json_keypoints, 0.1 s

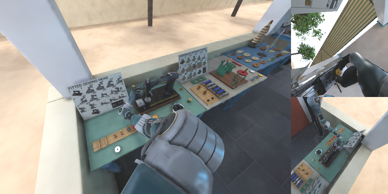R 428 -531 186, -50 -87 1, 45 -25 86, 17, tips 14 30 124, 25 59 126, 7 64 125, -10 43 56, -22 42 51. Base. Head -57 50. Camera 97 -70 797, 35 -53 -77, -84 -55 0
{"arm": {"points": [487.8, -427.1, 185.1, 420.0, -526.8, 170.1, 436.7, -536.0, 202.2], "thumb": [14.2, 29.6, 123.9], "index": [24.5, 59.4, 125.6], "middle": [6.7, 64.4, 125.3], "ring": [-10.3, 42.7, 56.0], "little": [-22.0, 41.9, 50.8]}, "base": [0.0, 0.0, 0.000], "head": [-0.990, 0.875]}

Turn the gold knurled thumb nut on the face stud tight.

{"arm": {"points": [487.8, -425.3, 184.4, 417.6, -523.4, 169.8, 437.5, -534.7, 200.5], "thumb": [14.3, 28.6, 123.8], "index": [24.5, 60.4, 125.5], "middle": [6.6, 65.4, 125.4], "ring": [-10.4, 41.6, 55.9], "little": [-21.4, 41.5, 51.4]}, "base": [0.0, 0.1, 0.000]}
